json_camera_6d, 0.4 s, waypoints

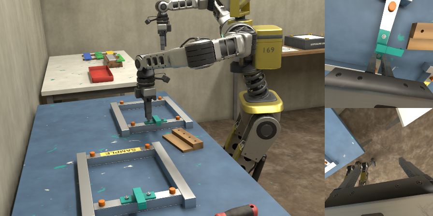R 7 -339 2045, 5 95 31, 9 -31 95, 110. L -54 29 1455, 5 95 31, 25 29 -92, 15. Base. Camera 533, -5 -95 -31
{"right": {"position": [0.007, -0.339, 2.045], "rotation": [-0.995, 0.018, 0.097, 0.087, -0.310, 0.947], "gripper": 0.110}, "left": {"position": [-0.054, 0.029, 1.455], "rotation": [0.967, -0.123, 0.225, 0.252, 0.287, -0.924], "gripper": 0.015}, "base": [0.000, 0.000, 0.000]}

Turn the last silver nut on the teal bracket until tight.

{"right": {"position": [0.007, -0.339, 2.045], "rotation": [-0.995, 0.018, 0.097, 0.086, -0.310, 0.947], "gripper": 0.110}, "left": {"position": [-0.055, 0.040, 1.458], "rotation": [0.720, -0.247, 0.649, 0.693, 0.192, -0.695], "gripper": 0.000}, "base": [0.001, 0.000, -0.001]}
